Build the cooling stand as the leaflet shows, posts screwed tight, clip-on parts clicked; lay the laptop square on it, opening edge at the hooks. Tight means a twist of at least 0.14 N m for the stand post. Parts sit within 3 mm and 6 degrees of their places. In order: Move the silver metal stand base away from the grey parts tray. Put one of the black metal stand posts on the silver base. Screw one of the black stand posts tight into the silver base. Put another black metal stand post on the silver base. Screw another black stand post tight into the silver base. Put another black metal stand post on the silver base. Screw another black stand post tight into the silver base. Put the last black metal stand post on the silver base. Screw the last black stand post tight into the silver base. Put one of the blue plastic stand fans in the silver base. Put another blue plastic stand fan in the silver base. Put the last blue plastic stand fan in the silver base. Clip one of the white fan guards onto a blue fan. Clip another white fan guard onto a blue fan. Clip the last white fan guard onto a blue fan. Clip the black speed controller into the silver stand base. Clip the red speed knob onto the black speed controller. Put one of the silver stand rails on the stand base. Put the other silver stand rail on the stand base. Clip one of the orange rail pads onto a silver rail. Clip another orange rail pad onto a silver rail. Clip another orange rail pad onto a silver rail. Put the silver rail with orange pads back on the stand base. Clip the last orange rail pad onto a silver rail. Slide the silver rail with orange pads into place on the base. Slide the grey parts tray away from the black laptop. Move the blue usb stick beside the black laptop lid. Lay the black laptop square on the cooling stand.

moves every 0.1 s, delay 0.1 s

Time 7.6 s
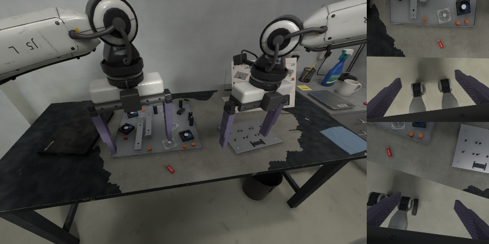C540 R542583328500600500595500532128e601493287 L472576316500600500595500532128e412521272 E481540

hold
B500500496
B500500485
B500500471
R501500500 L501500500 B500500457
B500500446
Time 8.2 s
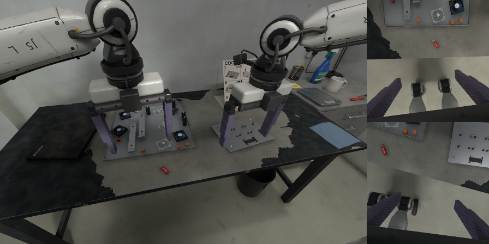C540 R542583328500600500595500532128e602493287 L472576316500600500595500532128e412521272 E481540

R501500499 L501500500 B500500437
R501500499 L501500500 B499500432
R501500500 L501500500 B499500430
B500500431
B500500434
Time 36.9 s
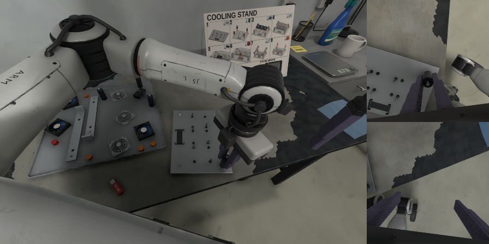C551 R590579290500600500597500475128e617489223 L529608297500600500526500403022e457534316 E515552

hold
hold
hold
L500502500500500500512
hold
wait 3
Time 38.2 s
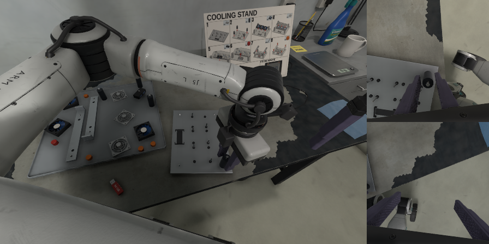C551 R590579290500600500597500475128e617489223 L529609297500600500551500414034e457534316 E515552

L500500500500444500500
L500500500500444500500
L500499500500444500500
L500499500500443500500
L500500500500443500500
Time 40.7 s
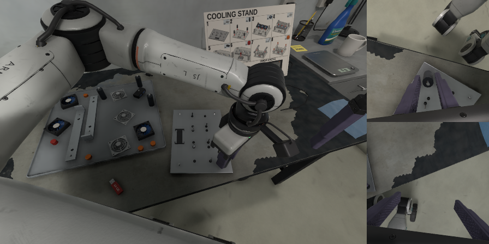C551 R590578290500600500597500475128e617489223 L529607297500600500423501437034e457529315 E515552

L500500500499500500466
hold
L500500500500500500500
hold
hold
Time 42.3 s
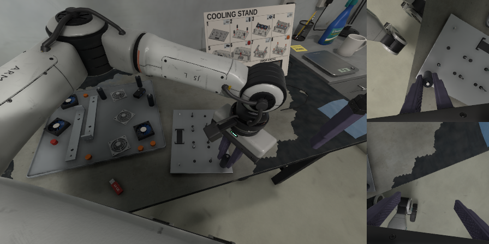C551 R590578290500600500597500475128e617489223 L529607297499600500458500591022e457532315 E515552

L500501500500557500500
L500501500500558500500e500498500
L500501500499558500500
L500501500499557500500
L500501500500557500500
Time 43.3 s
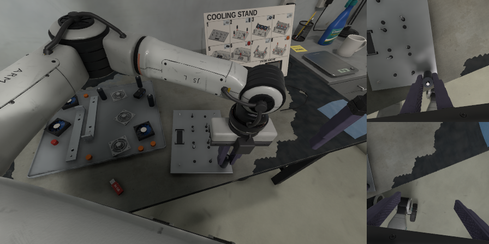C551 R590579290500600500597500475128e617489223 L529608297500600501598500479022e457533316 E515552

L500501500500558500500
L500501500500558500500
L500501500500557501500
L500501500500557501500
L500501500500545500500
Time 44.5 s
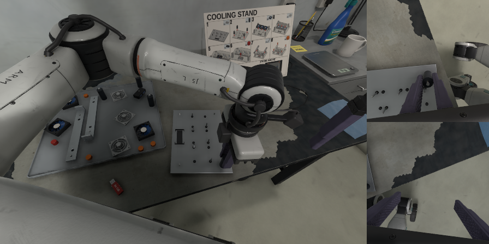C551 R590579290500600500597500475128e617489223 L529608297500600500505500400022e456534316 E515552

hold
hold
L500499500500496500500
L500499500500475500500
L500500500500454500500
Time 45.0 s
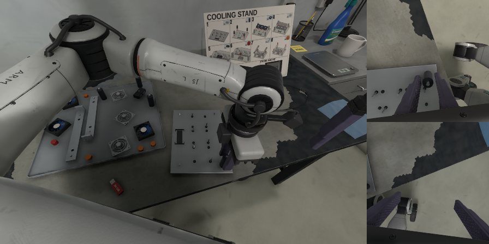C551 R590579290500600500597500475128e617489223 L529608297500600500514500401033e456534316 E515552

L500500500500446500500
L500500500500444500500e503495499
L500500500500443500500
L500500500500443500500
L500500500500444500500
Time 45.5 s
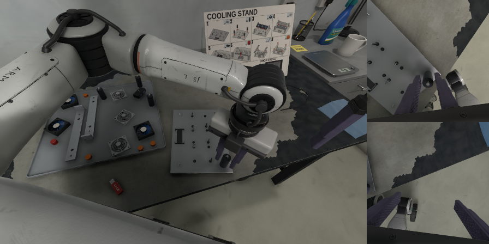C551 R590578290500600500597500475128e617489223 L529607297500600501593500463033e457532315 E515552

L500500500500444500500
L500500500500443500500
L501500500500443500500
L501500500500444500500
L500500500500444499500
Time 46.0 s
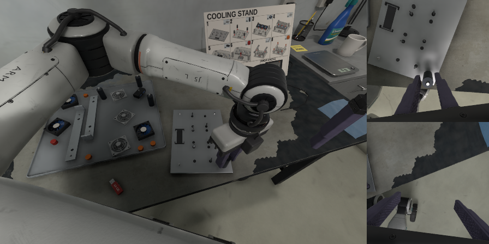C551 R590578290500600500597500475128e617489223 L529608297499600500576500565033e458532315 E515552

L500500500500444499500
L500500500500444500500
L500500500500443500500
L500500500500443500500
L500500501500444500500
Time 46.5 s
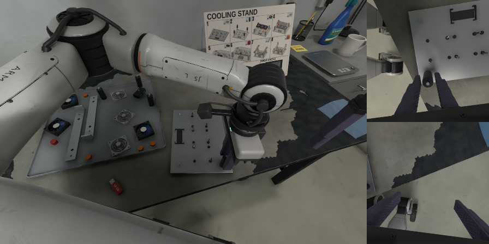C551 R590578290500600500597500475128e617489223 L529608297500600500477500597033e457532315 E515552

L500500501500444500500
L500500500500444500500
L500500500500444500500
L499500500500443500500
L499500500500443500500
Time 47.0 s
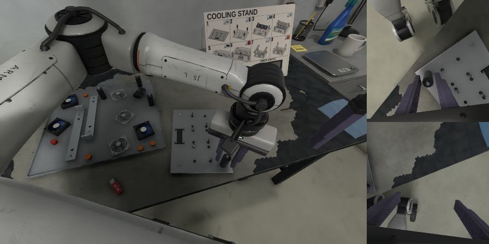C551 R590578290500600500597500475128e617489223 L529608297500600499403500525033e457531315 E515552

L500500500500444500500
L500500500500448501500
L500500500500468501500
L500500500500489500500
hold
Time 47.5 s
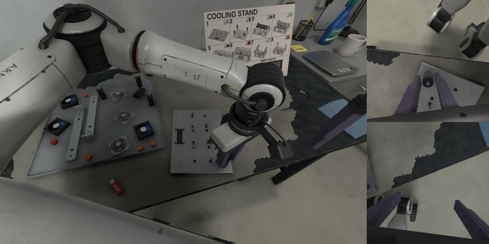C551 R590578290500600500597500475128e617489223 L529607297500600500417500445033e457530315 E515552

hold
L500500500500501500466
hold
hold
hold
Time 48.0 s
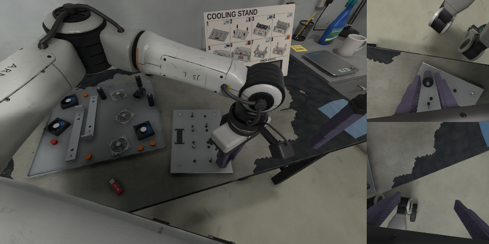C551 R590578290500600500597500475128e617489223 L529607297500600500416500445023e457530315 E515552

hold
hold
L500500500500504500500
L500500500500524500500
L500501500500546500500
L500501500500556500500
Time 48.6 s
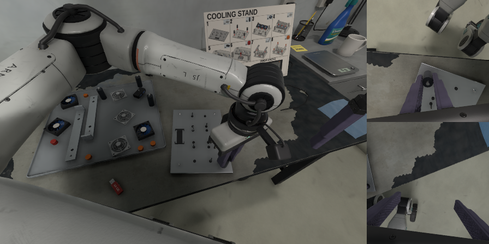C551 R590578290500600500597500475128e617489223 L529607297500600500405500469022e457531315 E515552

L500501500500557500500
L500501500500557500500e500498500
L500501500500558500500
L500501500500558500500
L500501500500557500500
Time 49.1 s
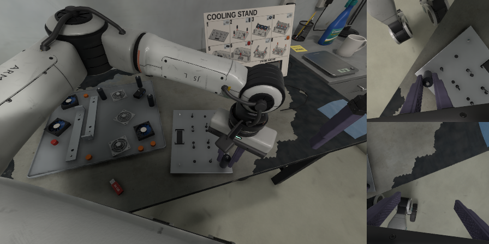C551 R590579290500600500597500475128e617489223 L529608297500600500430500571022e457532315 E515552

L500501500500557500500
L500501500500558500500
L500501500500558500500
L500501500500558500500
L500501500500557500500
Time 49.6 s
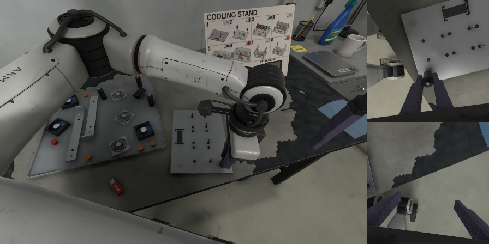C551 R590579290500600500597500475128e617489223 L529608297500600500533500595022e457533315 E515552

L500501500500557500500
L500501500500558500500
L500501500500558500500
L500501500500557500500
L500501501500557500500
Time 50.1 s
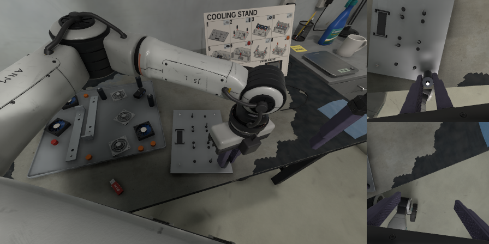C551 R590579290500600500597500475128e617489223 L529608297500600500599500513022e457533315 E515552

L500501501500558500500
L500501501500558500500
L500501501500557500500
L500501500500557500500
L500501500500558500500
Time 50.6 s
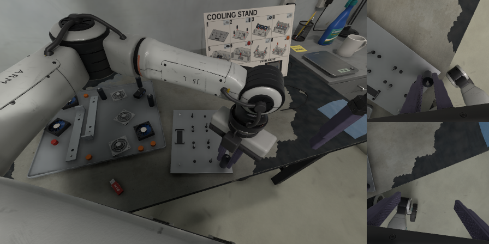C551 R590579290500600500597500475128e617489223 L529608297500600500556500417022e457534316 E515552

L500501500500554500500
L500501500500533500500
L500501500500511500500
hold
hold
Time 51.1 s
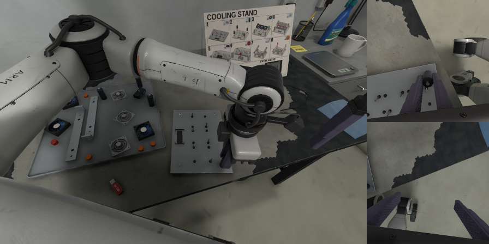C551 R590579290500600500597500475128e617489223 L529608297500600500496500400022e456534316 E515552

L500501500500499500512
hold
hold
hold
L501500500500487500500
L501500500500463500500
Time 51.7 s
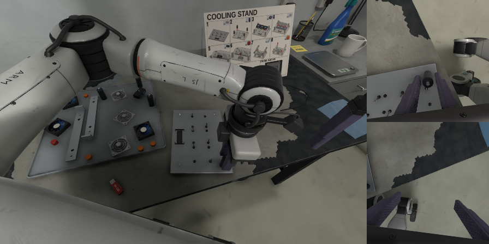C551 R590579290500600500597500475128e617489223 L529608297500600500504500400034e457534316 E515552

L500500500500448500500e500497500
L500499500500444500500
L500499500500443500500
L500500500500442500500
L500500500500442500500
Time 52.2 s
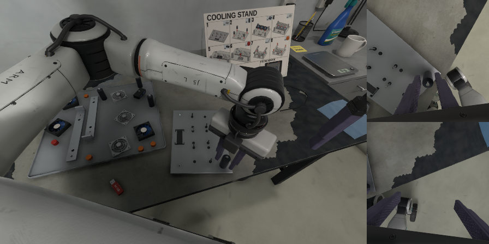C551 R590579290500600500597500475128e617489223 L529609297500600501589500455034e457534315 E515552

L500500500500443500500
L500500500500443500500
L500500500500443500500
L500500500500443500500e499496500
L500500500500442500500
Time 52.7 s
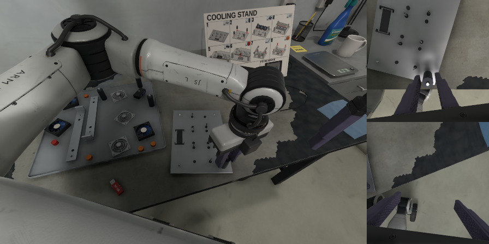C551 R590579290500600500597500475128e617489223 L529608297499600500580501560034e457533315 E515552

L500500500500442500500
L500500500500443499500
L500500500500443499500
L500500500500443500500
L500500500500443500500
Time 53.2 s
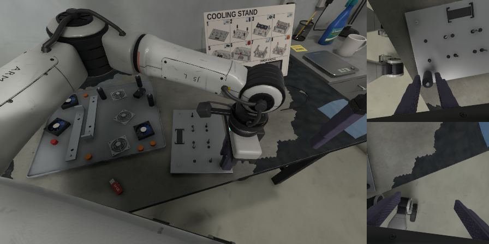C551 R590578290500600500597500475128e617489223 L529608297500600500482500598034e457532315 E515552

L500500500500443500500
L500500500500443500500
L500500500500443500500
L500500500500443500500
L500500500500442500500
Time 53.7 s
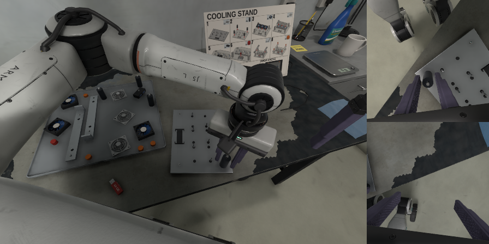C551 R590578290500600500597500475128e617489223 L529608297500600500404501528034e457531315 E515552

L500500500500442501500
L500500500500443501500
L500500500500443500500
L499500500500443500500
L499500500500456500500
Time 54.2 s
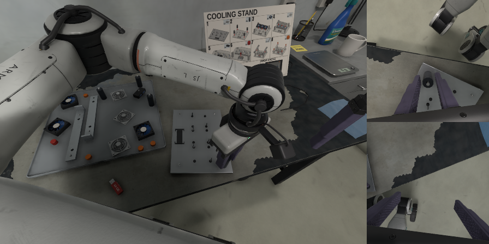C551 R590578290500600500597500475128e617489223 L529608297500600500432500427034e457531315 E515552

L500500500500480500500
L500500500500495500500
hold
hold
L500500500500501500466
hold
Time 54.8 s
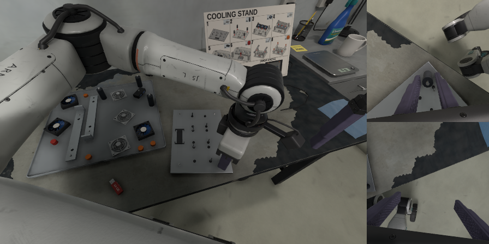C551 R590578290500600500597500475128e617489223 L529608297500600500447500415034e457530315 E515552

hold
hold
hold
hold
L500501500500512500500
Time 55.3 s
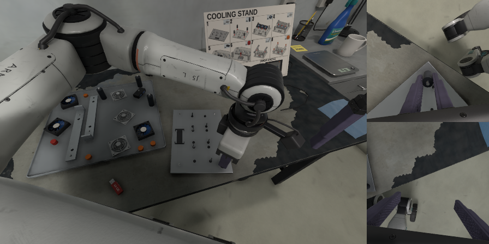C551 R590578290500600500597500475128e617489223 L529608297500600500446500416022e457530315 E515552

L500501500500534500500
L500501500500549500500
L500501500500553500500
L500501500500554500500
L500501500500554500500e500498500
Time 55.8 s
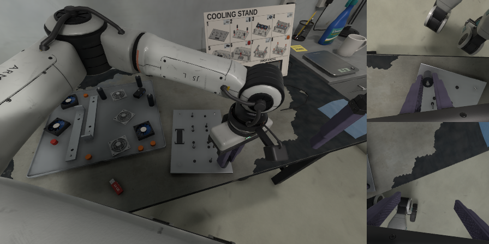C551 R590578290500600500597500475128e617489223 L529608297500600500403500476022e457532316 E515552

L500501500500554500500
L500501500500554500500
L500501500500554500500
L500501500500554500500
L500501500500553500500
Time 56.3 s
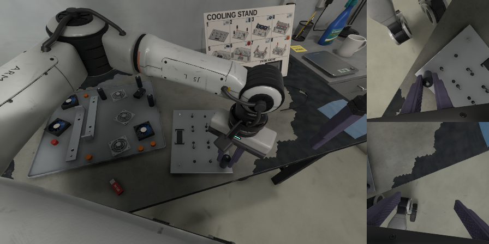C551 R590579290500600500597500475128e617489223 L529608297500600500430500572022e457532315 E515552

L500501500500553500500
L500501500500554500500
L500501500500554500500
L499501500500554500500
L499501500500554500500
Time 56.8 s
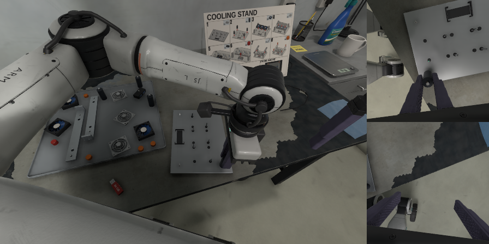C551 R590579290500600500597500475128e617489223 L529608297500600500526500596022e457533315 E515552

L500501500500554500500
L500501500500554500500
L500501500500553500500
L500501500500553500500
L500501501500554500500
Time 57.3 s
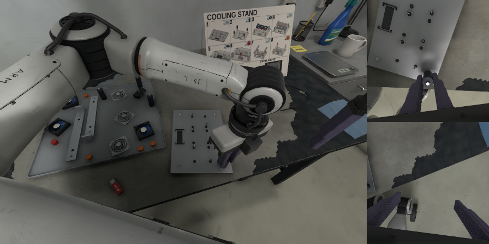C551 R590579290500600500597500475128e617489223 L529608297500600500596500526022e457533315 E515552

L500501501500554500500
L500501501500554500500
L500501501500554500500
L500501501500553500500
L500501500500553500500
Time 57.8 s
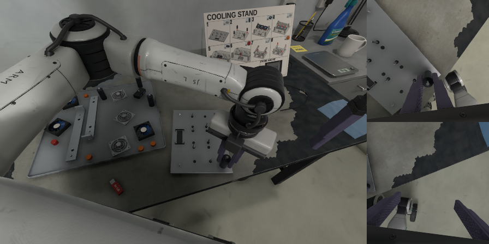C551 R590579290500600500597500475128e617489223 L529608297500600500571500430022e457534316 E515552

L500501500500554500500
L500501500500554500500
L500501500500541500500
L500501500500519500500
L500501500500505500500
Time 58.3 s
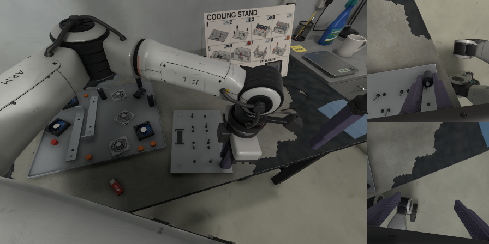C551 R590579290500600500597500475128e617489223 L529608297500600500491500400022e456534316 E515552

hold
hold
L500501500500499500511
hold
hold
hold
